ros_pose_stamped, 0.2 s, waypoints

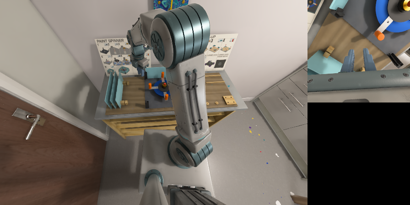R 502 263 175, 0 0 -100, -62 -78 0, 19. Base. Camera -9 154 660, 51 3 -86, 5 -100 0
pose: {position: {x: 0.5018, y: 0.2635, z: 0.1753}, orientation: {x: 0.944, y: -0.329, z: 0.002, w: 0.001}}
gripper: {position: 0.0194}
base: {forward: 0.0000, left: 0.0000, turn_left: 0.000}

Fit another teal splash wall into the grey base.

pose: {position: {x: 0.4732, y: 0.2963, z: 0.1751}, orientation: {x: 0.969, y: -0.245, z: 0.002, w: 0.001}}
